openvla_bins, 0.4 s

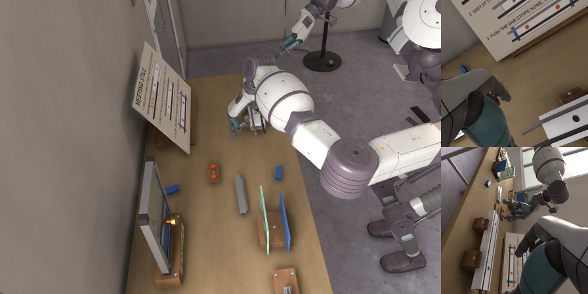R 247 -394 1502, -62 47 63, -32 59 -75, 47, tips 22 11 154, 22 104 155, 9 55 93. L 110 -79 1350, 42 62 66, 89 -40 -20, 79, tips 24 8 153, 21 -128 153, 9 -54 93. Base. Camera 1024, -10 -69 -71

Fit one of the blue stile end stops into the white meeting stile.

128 128 128 128 128 128 103 128 128 128 128 128 128 128 128 128 128 128 128 128 128 128 182 127 129 127 128 128 128 128 128 128 128 128 128
